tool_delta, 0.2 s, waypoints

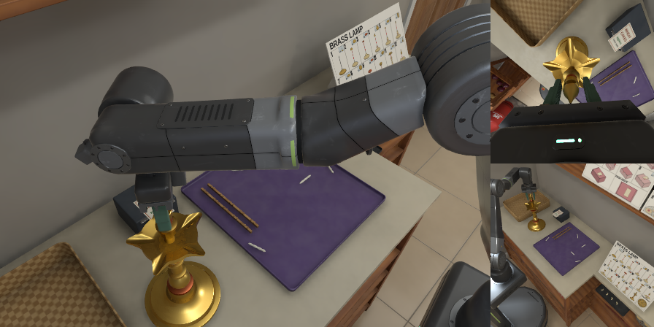R -130 521 386, 0 100 0, -14 0 99, 41. Base. Camera 835, 1 72 69, 100 -1 0

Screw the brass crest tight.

R501499499500501492500 B500500500
